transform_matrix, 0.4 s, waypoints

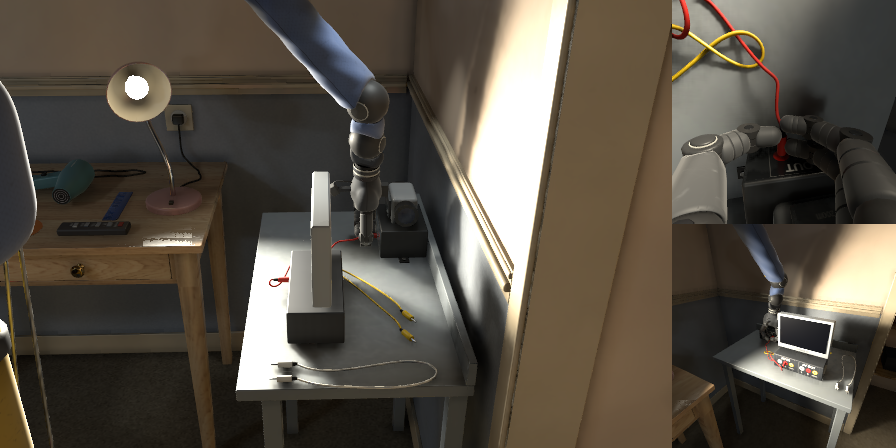R -153 -1011 34, 10 -15 -98, 60 -78 18, 0, tips 0 -15 158, 15 5 160, -15 12 160. Base. Camera -954 125 787, 55 -70 -46, -79 -62 0
matrix: 0.792 0.602 0.103 -0.153 0.611 -0.778 -0.148 -1.011 -0.009 0.180 -0.984 0.034; gripper: 0.000; thumb: 0.000 -0.015 0.158; index: 0.015 0.005 0.160; middle: -0.015 0.012 0.160
base: 0.000 0.000 0.000

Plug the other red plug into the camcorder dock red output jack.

matrix: 0.789 0.608 0.089 -0.160 0.614 -0.777 -0.137 -1.017 -0.014 0.163 -0.987 0.034; thumb: 0.000 -0.005 0.153; index: 0.015 -0.003 0.155; middle: -0.015 0.003 0.156
